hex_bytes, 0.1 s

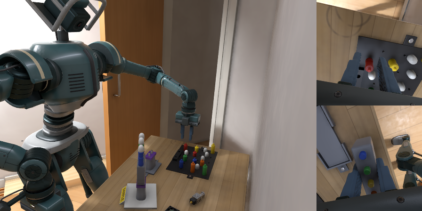R -275 528 502, 0 100 0, -87 0 49, 25. L 153 532 1100, 0 100 -1, 92 0 -40, 30. Base. Camera 596, 1 32 95, 100 -3 0

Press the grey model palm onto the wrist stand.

7BD80473A800800800FD0800800800800800800BA2800800800
